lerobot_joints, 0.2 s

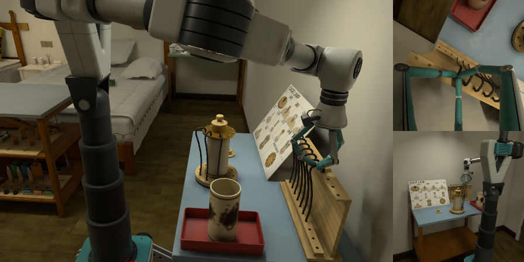R joints 83 33 -100 81 86 -75 -40, 661 -196 188, 0 0 -100, 3 100 0, 7, tips 0 -11 168, 7 5 168, -8 5 168. Torso joints 493. Base. Camera 338 -847 601, 0 91 -42, 100 2 2
{"j1.pos": 82.7, "j2.pos": 33.1, "j3.pos": -99.8, "j4.pos": 80.8, "j5.pos": 85.7, "j6.pos": -75.4, "j7.pos": -39.8, "grip.pos": 4, "thumb_x.pos": 0.0, "thumb_y.pos": -10.8, "thumb_z.pos": 168.5, "index_x.pos": 7.5, "index_y.pos": 4.8, "index_z.pos": 168.4, "middle_x.pos": -8.1, "middle_y.pos": 5.0, "middle_z.pos": 168.1, "t1.pos": 492.8, "forward.pos": 0.0, "left.pos": 0.0, "turn_left.pos": 0.0}

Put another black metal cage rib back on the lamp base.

{"j1.pos": 82.7, "j2.pos": 33.1, "j3.pos": -99.8, "j4.pos": 80.7, "j5.pos": 85.7, "j6.pos": -75.4, "j7.pos": -39.8, "grip.pos": 0, "thumb_x.pos": 0.0, "thumb_y.pos": 2.2, "thumb_z.pos": 158.5, "index_x.pos": -6.5, "index_y.pos": -4.2, "index_z.pos": 157.4, "middle_x.pos": 5.9, "middle_y.pos": -3.0, "middle_z.pos": 157.1, "t1.pos": 492.8, "forward.pos": 0.0, "left.pos": 0.0, "turn_left.pos": 0.0}
